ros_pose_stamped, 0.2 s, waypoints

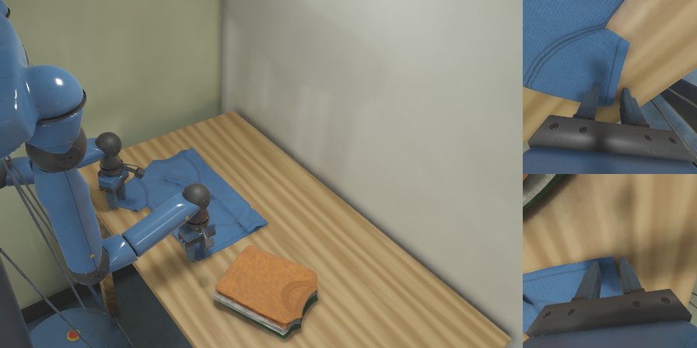R 408 -189 816, -1 0 -100, -100 0 1, 35. L 317 145 816, 1 0 -100, -83 -56 -1, 37. Base. Camera -148 -1115 2016, 49 59 -64, 80 -60 6
right_pose: {position: {x: 0.4081, y: -0.1892, z: 0.8159}, orientation: {x: 0.706, y: -0.708, z: -0.002, w: 0.002}}
right_gripper: {position: 0.0346}
left_pose: {position: {x: 0.3171, y: 0.1445, z: 0.8161}, orientation: {x: -0.883, y: 0.470, z: -0.004, w: 0.003}}
left_gripper: {position: 0.0375}
base: {forward: 0.0000, left: 0.0000, turn_left: 0.000}

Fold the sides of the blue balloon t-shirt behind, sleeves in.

right_pose: {position: {x: 0.4080, y: -0.1892, z: 0.8144}, orientation: {x: 0.706, y: -0.708, z: -0.001, w: 0.001}}
left_pose: {position: {x: 0.3172, y: 0.1445, z: 0.8138}, orientation: {x: -0.883, y: 0.470, z: -0.004, w: 0.003}}
base: {forward: 0.0001, left: 0.0001, turn_left: 0.000}
